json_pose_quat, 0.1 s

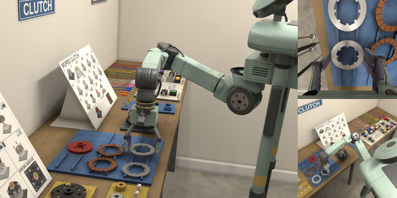R 479 346 863, 0 0 -100, 96 29 0, 86. Base. Camera -13 1371 1426, 40 -86 -32, -90 -44 6
{"arm": {"position": [0.479, 0.346, 0.863], "rotation": [0.000, 0.594, 0.804, 0.001], "gripper": 0.086}, "base": [0.000, 0.000, 0.000]}

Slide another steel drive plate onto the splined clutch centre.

{"arm": {"position": [0.494, 0.318, 0.888], "rotation": [0.001, 0.597, 0.803, 0.001], "gripper": 0.084}}
